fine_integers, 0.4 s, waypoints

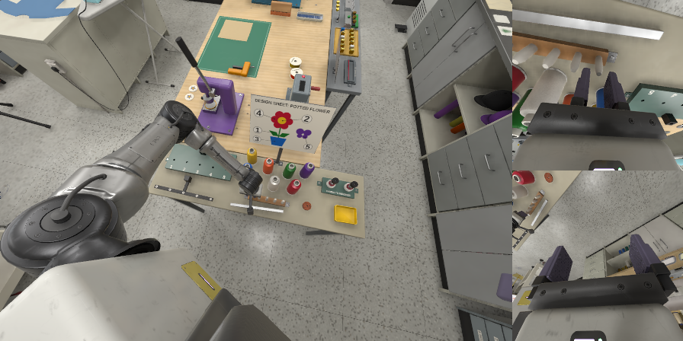R 384 -347 603, 0 0 -100, 0 -100 0, 94. L 343 177 90, 0 0 -100, -46 89 0, 25. Base. Head 39 69. Camera 203 35 894, 28 23 -93, 63 -77 0
38410,-34732,60299,31414,1,-7,9400,34277,17712,9028,7493,-30501,-25,2519,0,0,0,6847,11991

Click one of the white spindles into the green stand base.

38409,-34731,60299,31415,0,-10,9400,33859,17674,5506,7490,-30502,-28,2519,7,3,-1,6845,11991
